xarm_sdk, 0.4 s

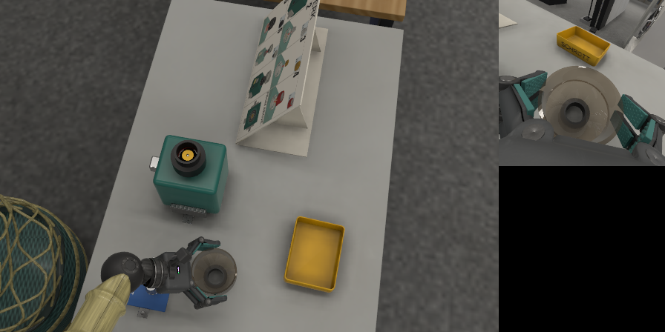R 807 -141 64, 82 10 -57, 11 -99 -1, 112. Camera 868 -387 1275, 1 39 -92, 100 -3 0
arm.set_servo_cartesian([807.5, -141.1, 63.6, -179.0, -55.3, 5.6])
arm.set_gripper_position(850)

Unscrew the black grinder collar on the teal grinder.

arm.set_servo_cartesian([807.7, -140.8, 70.9, -179.1, -55.2, 5.6])
